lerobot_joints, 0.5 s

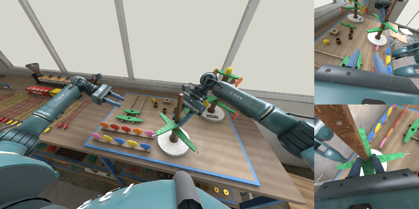R joints 74 22 -71 77 -66 92 -80, 439 -8 173, -47 48 -74, 71 70 1, 33. L joints 39 54 -24 75 -60 89 -77, 499 300 185, 9 -89 -45, -99 -10 0, 42. Torso joints 391. Base. Camera 113 18 529, 75 16 -64, 21 -98 0
{"right_j1.pos": 73.5, "right_j2.pos": 22.0, "right_j3.pos": -70.9, "right_j4.pos": 76.8, "right_j5.pos": -65.9, "right_j6.pos": 91.7, "right_j7.pos": -80.3, "right_grip.pos": 30, "left_j1.pos": 39.2, "left_j2.pos": 54.0, "left_j3.pos": -24.2, "left_j4.pos": 75.2, "left_j5.pos": -59.9, "left_j6.pos": 88.6, "left_j7.pos": -76.9, "left_grip.pos": 38, "t1.pos": 390.9, "forward.pos": 0.0, "left.pos": 0.0, "turn_left.pos": 0.0}

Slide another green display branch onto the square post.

{"right_j1.pos": 74.0, "right_j2.pos": 22.2, "right_j3.pos": -70.6, "right_j4.pos": 76.0, "right_j5.pos": -65.5, "right_j6.pos": 92.5, "right_j7.pos": -80.8, "right_grip.pos": 40, "left_j1.pos": 40.9, "left_j2.pos": 51.1, "left_j3.pos": -26.4, "left_j4.pos": 74.1, "left_j5.pos": -64.2, "left_j6.pos": 83.8, "left_j7.pos": -74.5, "left_grip.pos": 38, "t1.pos": 390.9, "forward.pos": 0.0, "left.pos": 0.1, "turn_left.pos": 0.0}
